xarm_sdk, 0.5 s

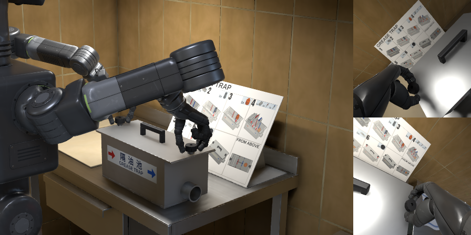R 449 -195 175, -1 -1 -100, 97 -23 -1, 36, tips 15 21 124, 24 73 125, 6 72 125, -10 41 64, -21 39 58. L 454 141 174, -1 0 -100, -97 24 0, 36, tips 15 -21 125, 24 -72 125, 6 -73 126, -10 -40 65, -21 -39 59. Base. Camera -600 -1310 723, 64 71 -29, 75 -66 1
right.set_servo_cartesian([449.3, -194.9, 174.7, -179.6, 0.5, 76.7])
right.set_gripper_position(320)
right.move_thumb(14.9, 21.4, 124.2)
right.move_index(24.2, 72.7, 125.0)
right.move_middle(6.4, 72.4, 125.0)
right.move_ring(-9.6, 40.5, 64.4)
right.move_little(-21.0, 38.8, 58.2)
left.set_servo_cartesian([454.4, 141.3, 174.3, 179.7, -0.3, -103.7])
left.set_gripper_position(323)
left.move_thumb(15.0, -20.8, 124.5)
left.move_index(23.5, -71.9, 125.3)
left.move_middle(6.5, -72.6, 125.6)
left.move_ring(-9.6, -39.8, 65.4)
left.move_little(-20.9, -38.9, 59.2)
base.move(0.0, 0.0, 0.0)

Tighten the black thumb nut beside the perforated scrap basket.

right.set_servo_cartesian([448.9, -197.3, 174.3, -179.5, 0.2, 125.0])
right.move_thumb(15.6, 21.3, 124.1)
right.move_index(24.0, 73.3, 125.0)
right.move_middle(6.4, 72.3, 124.7)
right.move_ring(-9.7, 40.5, 65.9)
right.move_little(-21.2, 38.8, 59.9)
left.set_servo_cartesian([454.4, 139.2, 175.5, 179.8, 0.1, -54.9])
left.set_gripper_position(321)
left.move_thumb(14.8, -20.9, 124.5)
left.move_index(23.5, -71.8, 125.3)
left.move_middle(6.5, -72.6, 125.5)
left.move_ring(-9.6, -39.8, 65.7)
left.move_little(-20.6, -39.5, 59.3)
base.move(0.0, 0.2, 0.0)
